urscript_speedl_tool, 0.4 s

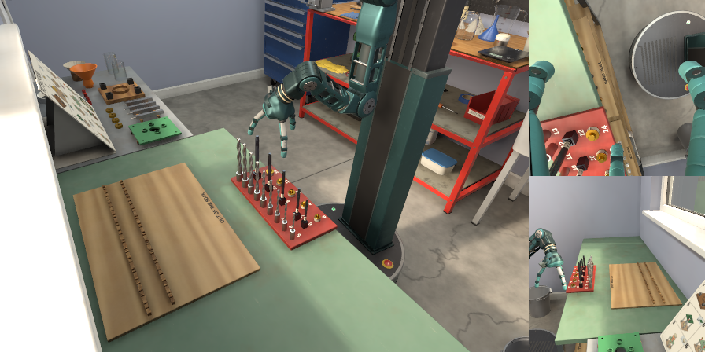R 46 568 977, -5 99 15, 97 8 -23, 148, tips 0 -85 152, 73 42 152, -73 42 153. Base. Camera 657, 1 60 80, 100 -1 0

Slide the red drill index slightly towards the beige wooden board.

speedl(in_tool([-0.011, 0.002, 0.077, 0.00, 0.00, 0.00]), a=5)
rq_move(0)
set_thumb([0.000, 0.000, 0.000])
set_index([0.000, 0.000, 0.000])
set_middle([0.000, 0.000, 0.000])
set_base([0.000, 0.000, 0.000])
